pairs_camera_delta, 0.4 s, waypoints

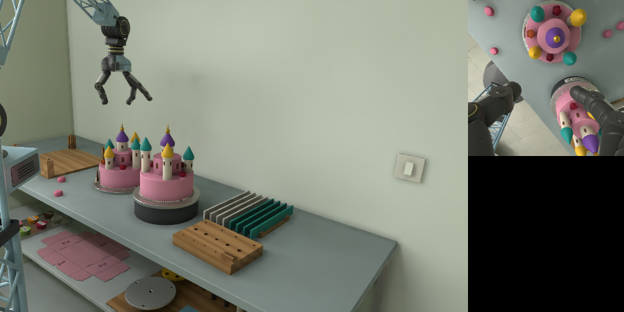R -471 -228 1545, -7 95 30, 94 -4 34, 69, tips 0 -47 176, 30 124 157, 0 45 178, -30 124 157. Base. Camera 658, 6 -95 -29

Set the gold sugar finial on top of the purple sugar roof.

done
